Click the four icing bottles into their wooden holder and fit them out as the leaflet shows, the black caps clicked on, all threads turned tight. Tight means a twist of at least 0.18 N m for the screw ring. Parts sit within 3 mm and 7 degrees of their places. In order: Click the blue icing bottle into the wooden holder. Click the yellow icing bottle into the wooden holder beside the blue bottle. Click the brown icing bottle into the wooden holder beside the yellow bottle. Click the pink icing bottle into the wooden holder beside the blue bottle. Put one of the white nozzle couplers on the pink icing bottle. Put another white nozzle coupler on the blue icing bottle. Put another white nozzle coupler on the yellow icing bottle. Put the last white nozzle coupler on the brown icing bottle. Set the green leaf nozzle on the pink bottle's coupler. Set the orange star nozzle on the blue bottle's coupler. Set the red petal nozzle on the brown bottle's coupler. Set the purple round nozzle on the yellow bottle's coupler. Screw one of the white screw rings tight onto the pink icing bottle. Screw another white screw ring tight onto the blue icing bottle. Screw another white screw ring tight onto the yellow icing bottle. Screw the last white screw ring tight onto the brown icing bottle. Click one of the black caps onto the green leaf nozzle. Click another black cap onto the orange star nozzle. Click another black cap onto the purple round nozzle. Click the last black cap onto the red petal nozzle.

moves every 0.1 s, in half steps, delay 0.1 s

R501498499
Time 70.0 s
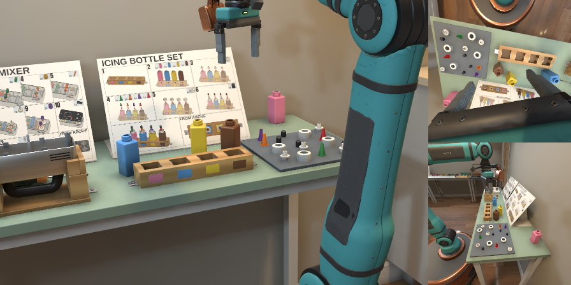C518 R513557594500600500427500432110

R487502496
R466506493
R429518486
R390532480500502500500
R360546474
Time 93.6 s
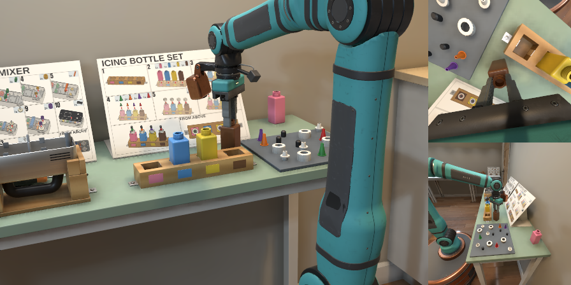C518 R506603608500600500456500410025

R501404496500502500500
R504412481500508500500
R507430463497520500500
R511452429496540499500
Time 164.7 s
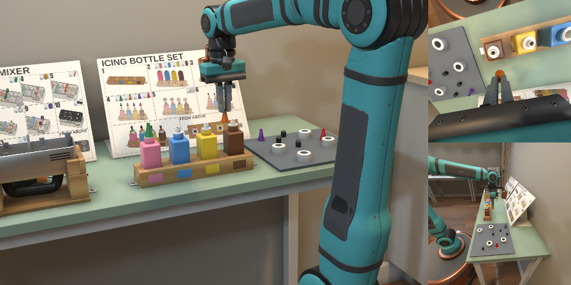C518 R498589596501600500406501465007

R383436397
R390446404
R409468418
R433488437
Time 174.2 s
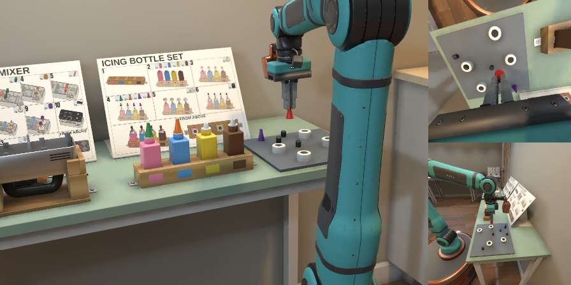C518 R542592609501600501406501465007

R364428409
R365436410
R372446414
R395468428
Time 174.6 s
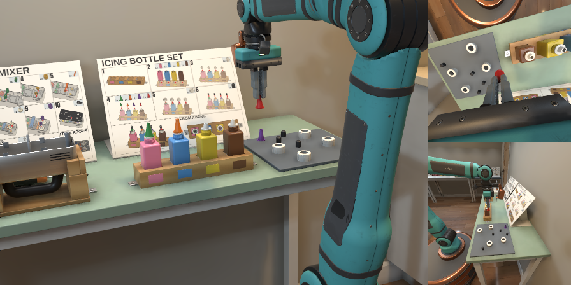C518 R523582597501600501406502465007

R420490445
R452510466
R475520483
R493524493
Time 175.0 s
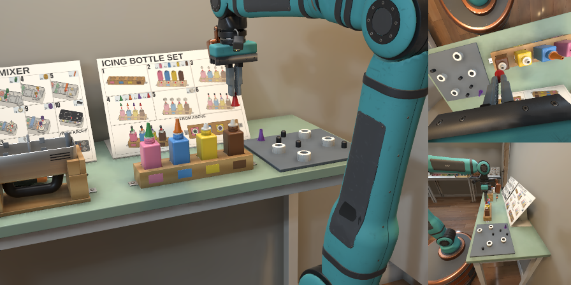C518 R508579587501600500406501465007

R500524497
R501518499
R501512499
hold
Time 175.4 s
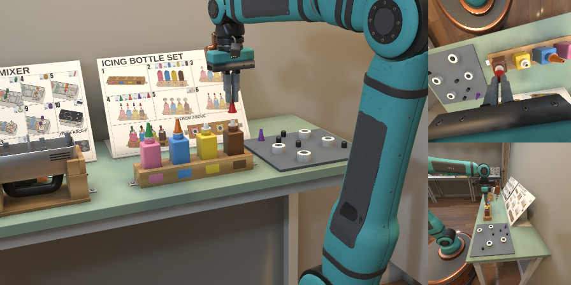C518 R507583587500600500406500465007

R501502499
hold
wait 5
R503510500
R503522500
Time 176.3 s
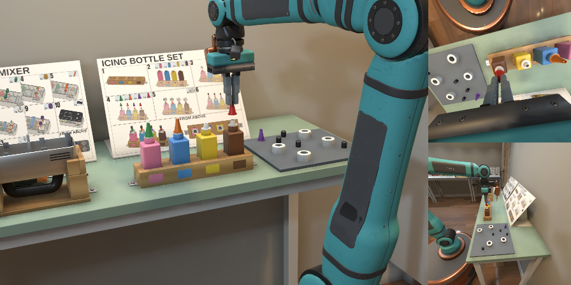C518 R507584587500600500406500465007

R503530500
R501532499
R501526499
R501520499
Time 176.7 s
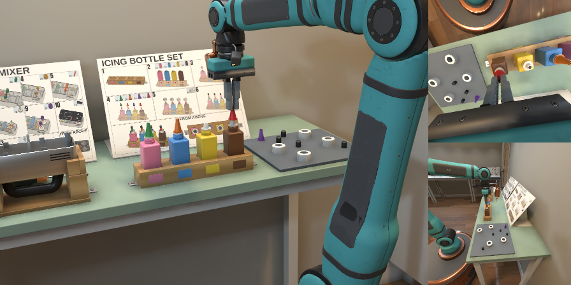C518 R508588587500600500406500465007

R501512499
hold
hold
R501500499500500500513
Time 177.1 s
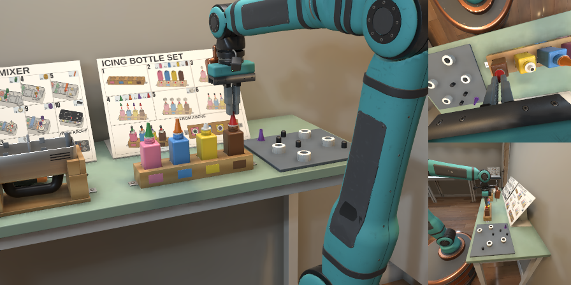C518 R508591587500600500406500465007

hold
hold
hold
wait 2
R501480499
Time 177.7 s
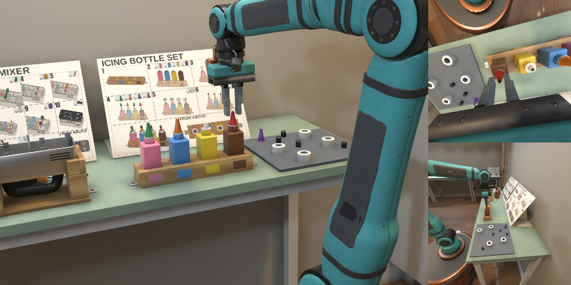C518 R508591587500600500406500465020

R503466506
R514464529500506500500
R528478561500512500500
R548502604500522500500
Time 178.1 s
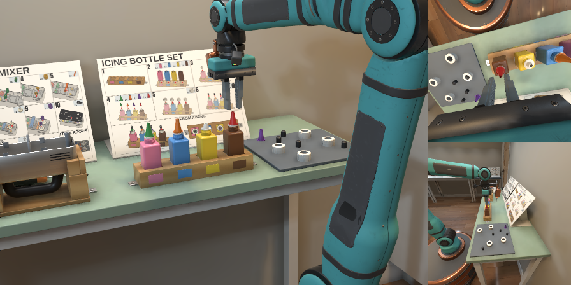C518 R509587589500600500406500466020

R562522636500528500500
R571540653500534500500
R574554659500536500503
R572570654501538499500
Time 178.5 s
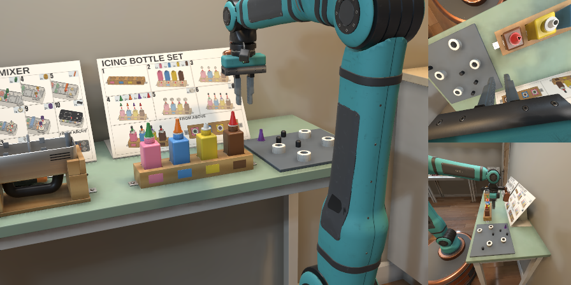C518 R519591613500600499401500484023

R568580645501536499500
R555586614501530499500
R538584579503522500500
R521568542
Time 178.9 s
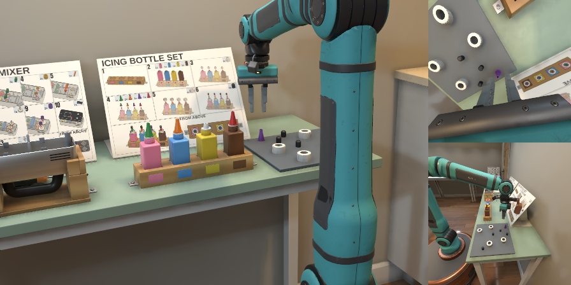C518 R528603632500600499400500500023

R509550517
R502532504
R501524499501500499500
R500518497
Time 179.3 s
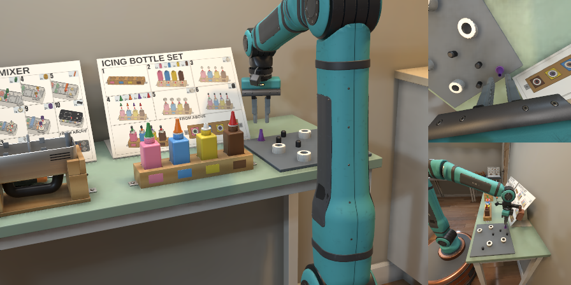C518 R530611636500600500400500504023

R500512497
hold
hold
hold
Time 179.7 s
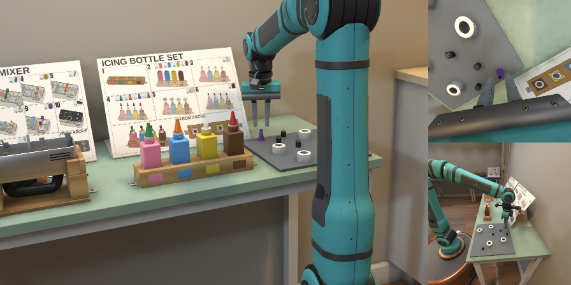C518 R530614636500600500400500504023

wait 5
R497506497
R497514497
R498522496
R500522497
hold
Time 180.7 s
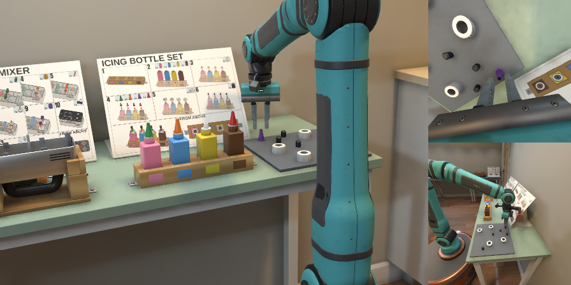C518 R529616635500600500400500504023

hold
R500500497
R500498497500500500477
hold
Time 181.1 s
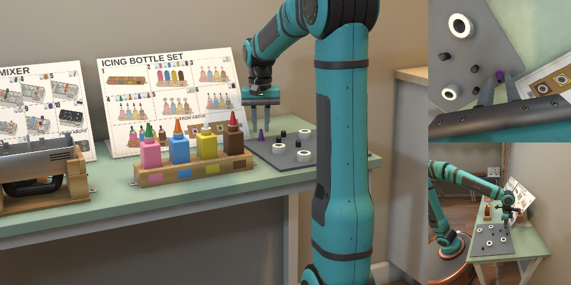C518 R530618635500600500400500504023

hold
hold
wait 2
R497480492
R488460481
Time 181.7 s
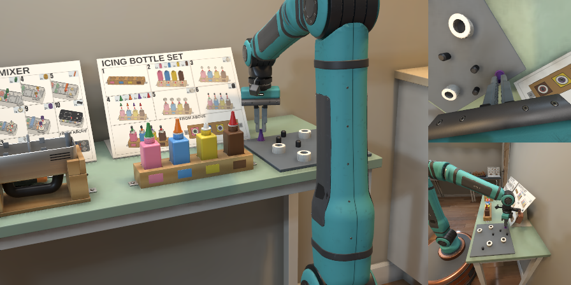C518 R530618635500600500400500504007

R469430454
R448412424
R430400397
R418398380
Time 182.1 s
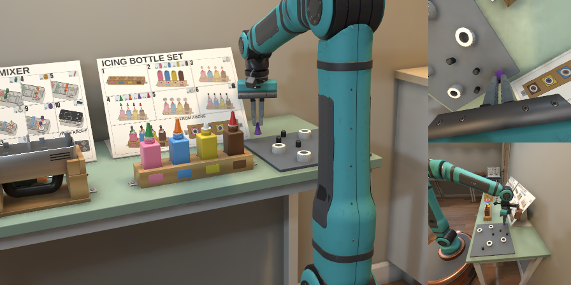C518 R526610630500600500400500504007

R412400372
R409402369
R407406365
R407412365
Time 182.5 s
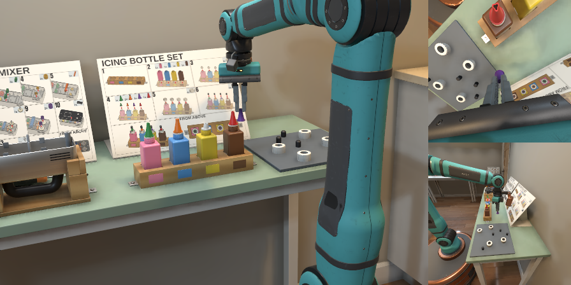C518 R512594611501600501400501504007

R409420366
R413432373
R427456394
R445480419
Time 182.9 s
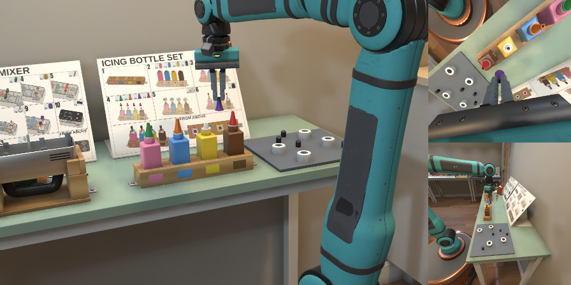C518 R497581591501600501400501504007

R466506452
R484520477
R495524490
R500522497
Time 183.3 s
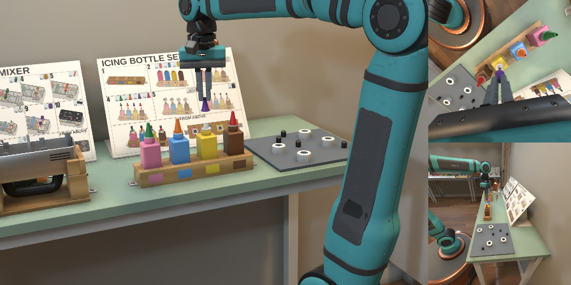C518 R490580580500600500400500504007

R501516499
R501512499
hold
hold
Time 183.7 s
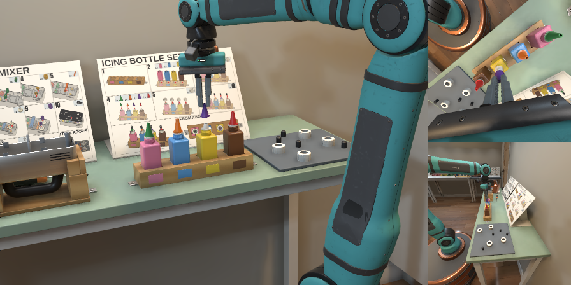C518 R490583580500600500400500504007

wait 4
R503500500
hold
hold
R501510499
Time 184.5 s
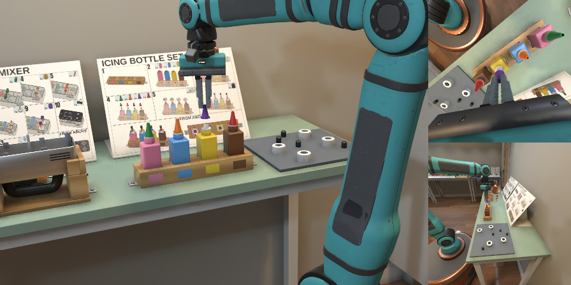C518 R490584580500600500400500504007

R501520499
R503530497
R501530499
R501526499
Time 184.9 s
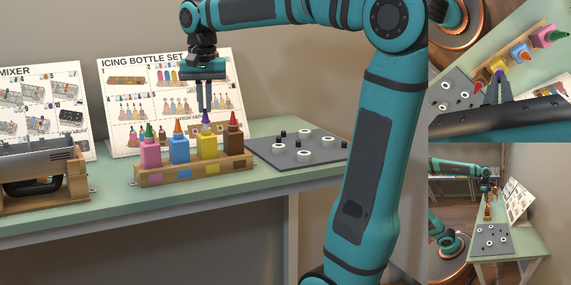C518 R490587580500600500400500504007

R501520499
R501512499
hold
hold
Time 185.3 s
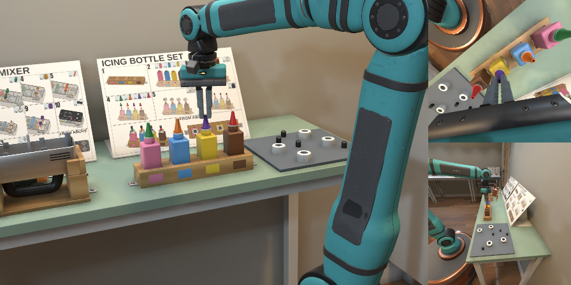C518 R490590580500600500400500504007

R501500499500500500513
hold
hold
hold
